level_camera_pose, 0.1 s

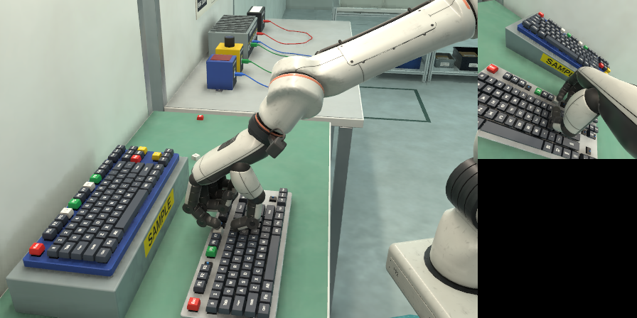R -24 537 726, 8 99 -8, -97 10 24, 6, tips 24 46 155, 26 85 154, 9 62 105, -14 57 93, -30 55 85. Camera 564, 0 47 88, 100 0 0
R494634432508599492403510524006t500500500i500500500m500500500r500500500l500500500

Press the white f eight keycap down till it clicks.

R495635431510599492404511524011t500497500i498507505
